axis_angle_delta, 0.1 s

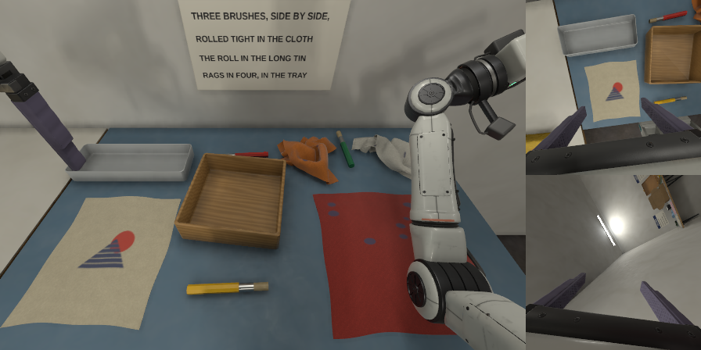R 510 -501 440, 1 -86 51, 62 -39 -68, 128. L 406 357 271, 0 0 -100, 0 -100 0, 128. Base. Head 0 48. Camera 149 0 522, 67 0 -74, 0 -100 0

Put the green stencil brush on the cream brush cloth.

right position: 3.6 3.0 1.8; rotation: -0.62 0.77 -0.12 32.5
left position: 0.0 0.0 0.0
base: 0.0 0.0 0.0
